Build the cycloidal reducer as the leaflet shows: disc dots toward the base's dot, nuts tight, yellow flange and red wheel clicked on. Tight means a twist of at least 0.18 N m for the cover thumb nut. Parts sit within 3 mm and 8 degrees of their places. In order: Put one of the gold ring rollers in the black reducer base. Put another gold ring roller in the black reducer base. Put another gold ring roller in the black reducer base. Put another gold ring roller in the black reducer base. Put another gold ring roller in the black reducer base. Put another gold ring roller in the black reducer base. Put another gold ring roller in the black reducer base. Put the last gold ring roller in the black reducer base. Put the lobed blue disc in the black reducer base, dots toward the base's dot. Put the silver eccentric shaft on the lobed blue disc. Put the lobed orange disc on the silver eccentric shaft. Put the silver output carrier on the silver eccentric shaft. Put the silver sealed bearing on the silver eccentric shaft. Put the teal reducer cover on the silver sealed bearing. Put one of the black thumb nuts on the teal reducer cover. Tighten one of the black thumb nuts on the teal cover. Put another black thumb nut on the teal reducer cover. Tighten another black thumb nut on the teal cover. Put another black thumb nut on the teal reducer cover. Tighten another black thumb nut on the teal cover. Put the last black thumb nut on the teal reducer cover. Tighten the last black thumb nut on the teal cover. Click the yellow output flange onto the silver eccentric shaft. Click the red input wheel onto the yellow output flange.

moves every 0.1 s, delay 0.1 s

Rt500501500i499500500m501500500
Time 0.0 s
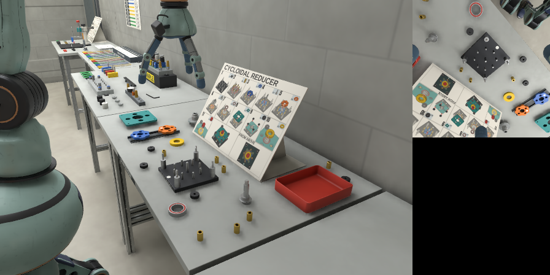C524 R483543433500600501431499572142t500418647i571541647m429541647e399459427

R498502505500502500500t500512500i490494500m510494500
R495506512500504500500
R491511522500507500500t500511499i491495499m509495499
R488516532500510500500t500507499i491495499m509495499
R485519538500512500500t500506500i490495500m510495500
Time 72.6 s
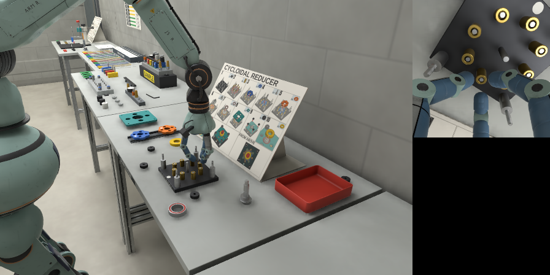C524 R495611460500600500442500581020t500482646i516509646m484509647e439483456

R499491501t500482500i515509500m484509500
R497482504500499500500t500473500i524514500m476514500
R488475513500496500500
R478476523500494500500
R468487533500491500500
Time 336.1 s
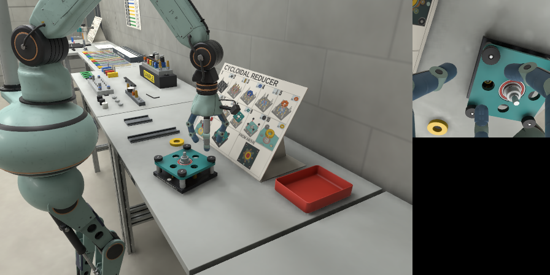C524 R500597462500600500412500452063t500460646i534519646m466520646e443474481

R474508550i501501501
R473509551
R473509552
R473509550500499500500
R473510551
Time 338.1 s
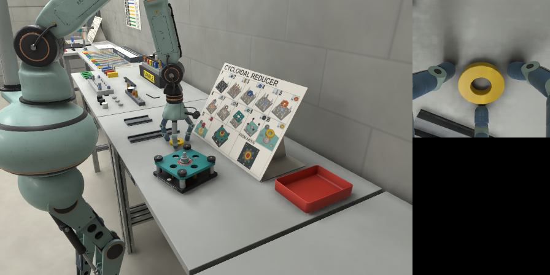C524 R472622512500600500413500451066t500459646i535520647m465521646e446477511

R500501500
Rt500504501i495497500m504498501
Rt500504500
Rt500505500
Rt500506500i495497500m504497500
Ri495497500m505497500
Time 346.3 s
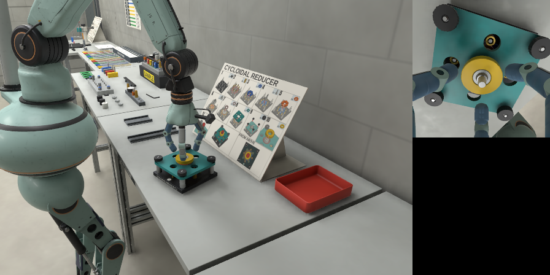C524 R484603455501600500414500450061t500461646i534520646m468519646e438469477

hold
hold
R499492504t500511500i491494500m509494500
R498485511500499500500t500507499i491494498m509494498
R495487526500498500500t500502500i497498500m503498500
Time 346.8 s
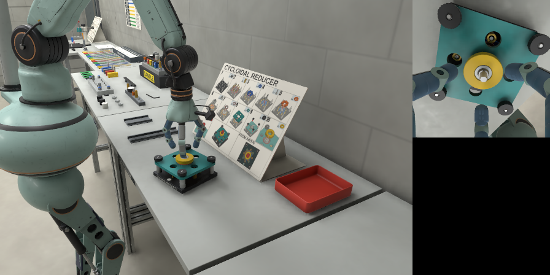C524 R484600456501600500414501450055t500465646i531518646m469518646e437468477

R493493542500497500500t500503501i496498501m503498501
R491499552500497501500t500502501i498499501m502499501
R490503557500496501500t500504501
R490505558500496500500t500507498i491495497m509495497
R489506558501496500500t500517494i478488490m521488490
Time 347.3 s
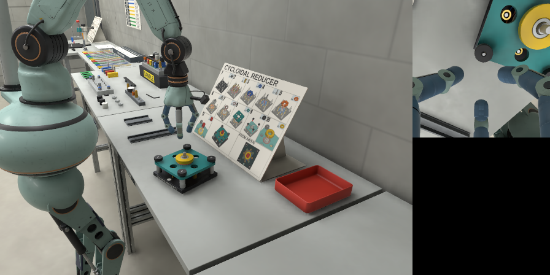C524 R478598482500600499417500444044t500470647i526515647m475515646e434463491

R489506557501496500500t500501500i501501500m499500500
R490505557501497500500t500495502i507504503m493504503
R490505558501497500500
R489506558501496500500
R489506559501496500500
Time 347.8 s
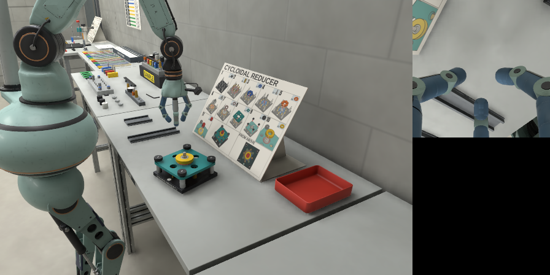C524 R472601513500600499421500439040t500471646i524514647m476514646e432462508

R491506558501496500500
R493506558501496500500
R496506558501496500500
R506507558501496500500
R517507555501496501500
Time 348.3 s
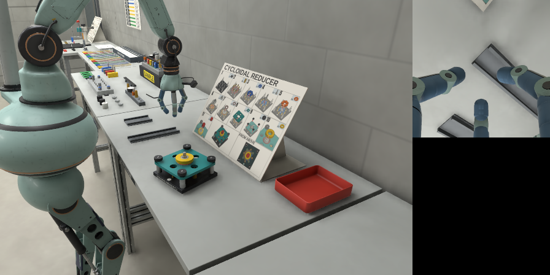C524 R467604545501600499426500433042t500471647i525514647m475514647e430465526

R531508547501496501500
R543508538501496500500
R550507529501496499500
R555506522501496499500
R558506518501496500500
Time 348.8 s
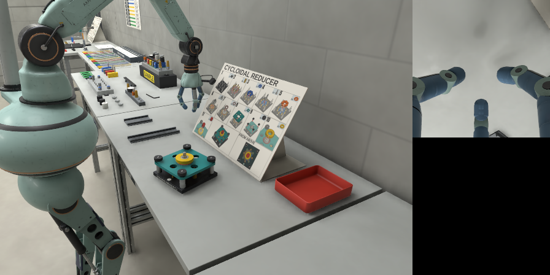C524 R487608568500600499432499427042t500471647i525514647m475514647e437479538

R558507517501496500500
R552507515501497499500
R546507514500497499500
R533508510
R522509506501499499500
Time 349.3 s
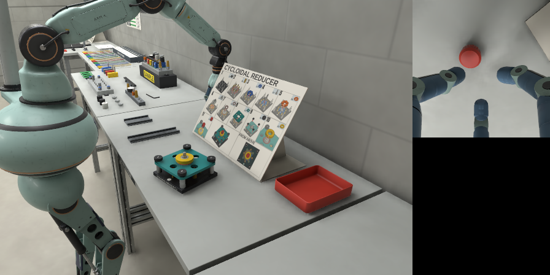C524 R515612577499600499437499423042t500471647i525514647m475514647e450502541

R511505502
hold
R500500499500500499500
hold
R500501501
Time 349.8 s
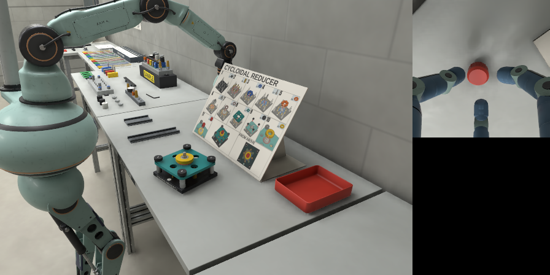C524 R519613578500600500437500422042t500471647i525514647m475514647e452510541

R500504502
R500509503
R500511503
R500512501
R500511500
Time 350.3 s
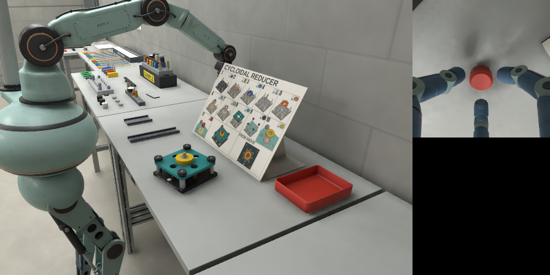C524 R519617579500600500437500422042t500471647i525514647m475514647e453512542

R500509500
R499506500
hold
hold
hold
Rt500505500i495497500m504497500
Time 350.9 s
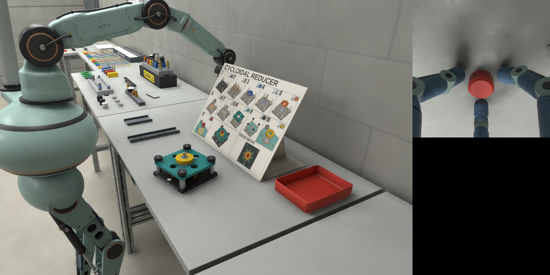C524 R518621579500600500437500422042t500471647i525514647m475514647e453515542

hold
Rt500505500i495497500m505497500
Rt500505500i495497500m505498500
Rt500505500i495497500m505498500
Rt500505500i495497500m505498500
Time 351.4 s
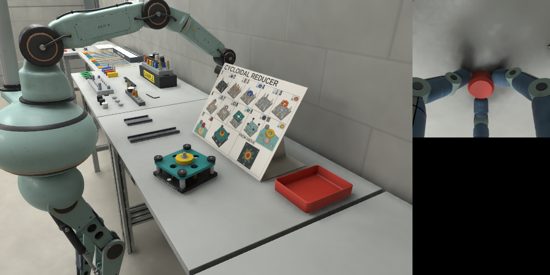C524 R518621579500600500437500422029t500478647i519511647m480511647e453515542

Rt500501499i498499499m501499499
Rt500510495i486492492m513492493
Rt500520489i475485483m524486484
Rt500527485i468481476m532482477
R500498500i469482478
R500490500t500520490i475486484m524486485
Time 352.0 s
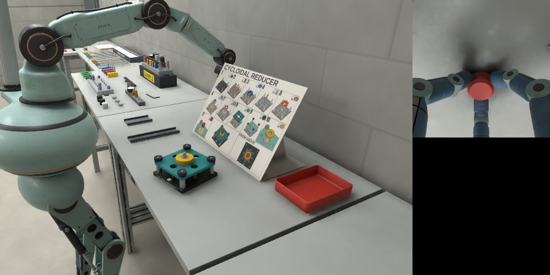C524 R518621579500600500437500422023t500480646i516509646m483510645e453515542

R498479499t500517492i478487487m521487488
R490468495
R478464489m521487487
R463471482t500519491i476486485m523486486
R451483477t500522489i473485482m526484483
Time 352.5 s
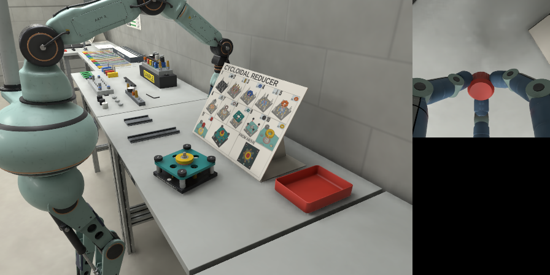C524 R514608577500600500437501422023t500480646i517509646m483510646e449500540

R446490474t500524487i471483479m528483480
R445493473t500525486i469482478m530482478
R447494471
R449493467
R456493459
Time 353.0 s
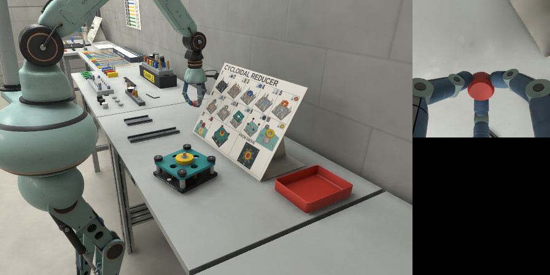C524 R486602562501600500437501422023t500481646i516510646m483510646e436475534

R465493452
R478493446
R489494442
R499494439
R506494440
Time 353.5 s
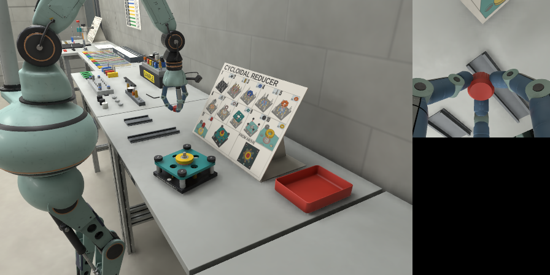C524 R470599535501600501437501422023t500481646i516510646m483510646e428462520

R509494439
R509495440
R510495440
R510494439
R510494440
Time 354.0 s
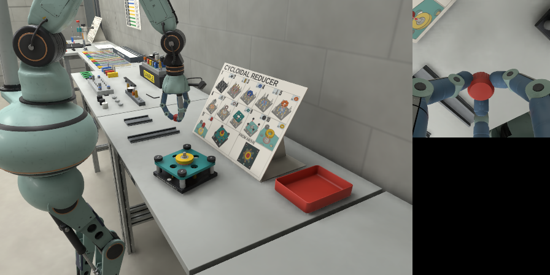C524 R475595502500600501437501422023t500481646i516510646m483510646e429459502

R511495439
R510495439
R510496440
R509502446
R508509454
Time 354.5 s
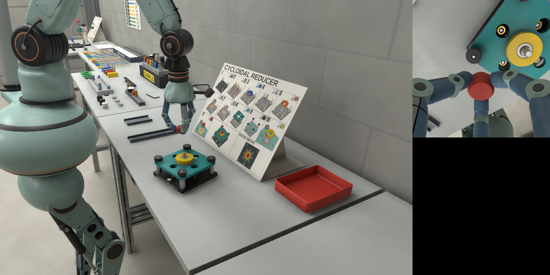C524 R481592469500600501437501422023t500481646i516510646m483510646e431461486

R506515470
R503517486
R501511496t500523487i473483481m527483481
R500504499t500518491i478487487m521486487
hold
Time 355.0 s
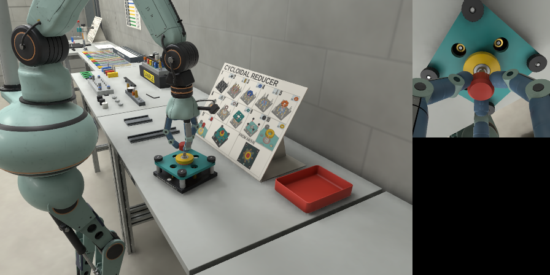C524 R484599455500600501437501422023t500481646i516509646m483510646e436467477

hold
R501503500499500500500
R501506500
R501509500
R501509500
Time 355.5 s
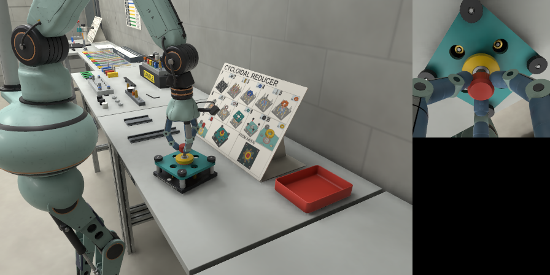C524 R484600455500600500437500422023t500480646i517510646m483510646e437468477

R500505500
hold
hold
hold
hold
R500504500500500501500t500520489i475484483m524485484
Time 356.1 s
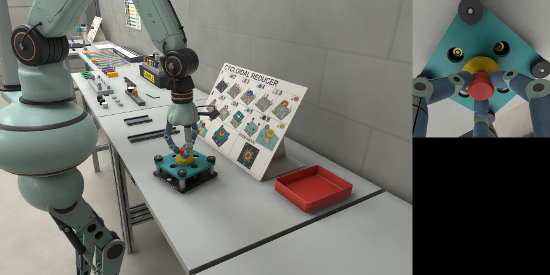C524 R484603455500600500437500422023t500480646i517510646m483510646e438470477

R500507500t500521489i474484483m525484483
R500508500
R500507500t500522488i473483481m527483482
R500505500t500525485i469481477m530482478
R500501500t500528484i467480474m533480475
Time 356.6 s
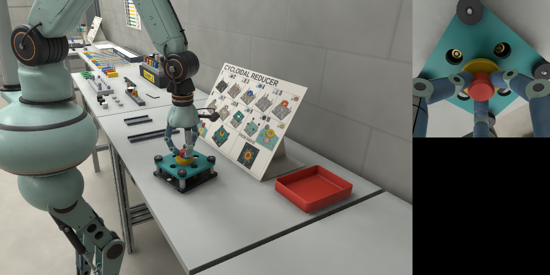C524 R484604455500600499437499422023t500481645i516510646m483510645e440471476

R500498500t500529483i465479472m534479473
R500496500
Rt500524487i471482479m529482479
R500497500t500523487m528482480
Rt500526485i468481476m531481476
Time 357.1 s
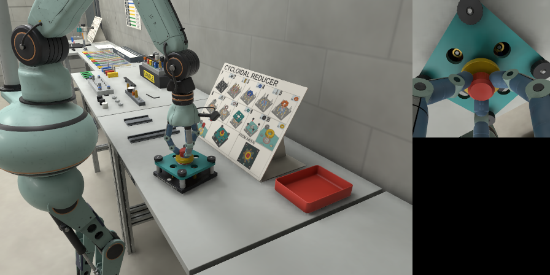C524 R484603455500600500437499422023t500481645i516509646m483510646e439470477

Rt500529482i465479471m534479472
Rt500523488i472483481m527483481
R500500500t500508496i490494495m510494495
Rt500499500i501500500m499500500
R500493500t500497500i503501500m497501500
R500484500t500495500i504502500m496502500
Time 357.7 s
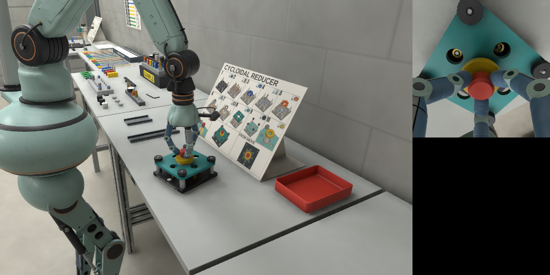C524 R484603455499600500437499422026t500479646i518510647m482511646e439470477

R499473500t500492500i507504500m494504500
R499467500t500494500i506504500
R500465500
R501466500t500499500
R500473500500500499500m499500500
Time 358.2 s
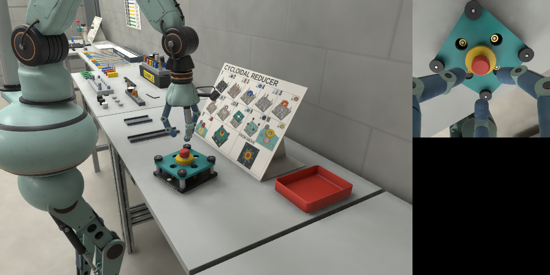C524 R484587455500600499437499422041t500471646i525514646m476515646e431462480

R500482500
R500492500
hold
hold
R500500500
